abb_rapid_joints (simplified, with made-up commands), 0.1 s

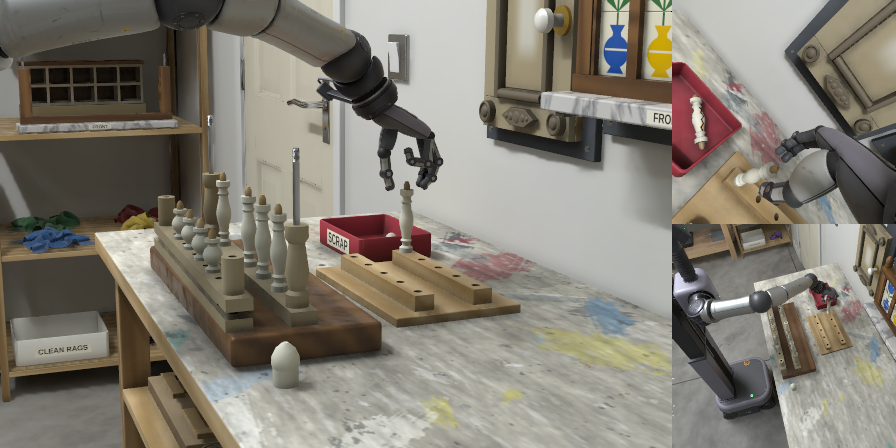R joints 105 22 56 65 -95 -44 53, 677 -93 134, 0 0 -100, 100 -1 0, 36, tips 12 15 105, 20 64 105, 6 64 105, -8 33 55. Torso joints 826. Base. Camera 74 -1413 364, 35 92 -20, 94 -35 0
MoveAbsJ [105.0,22.2,55.8,65.4,-94.7,-43.7,52.5], v10, fine, tool0;
g_MoveTo 36.4;
Set_thumb [12.0,14.8,104.9];
Set_index [20.3,63.8,105.5];
Set_middle [5.8,63.7,105.5];
Set_ring [-8.0,33.3,55.0];
Set_torso [826.4];
Set_base [0.0,0.0,0.0];

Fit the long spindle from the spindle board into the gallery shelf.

MoveAbsJ [103.9,21.8,55.2,64.8,-95.3,-42.5,53.2], v80, fine, tool0;
g_MoveTo 36.1;
Set_thumb [12.2,14.8,105.0];
Set_index [20.2,63.4,105.7];
Set_middle [5.8,63.9,105.5];
Set_base [-0.2,0.0,0.0];
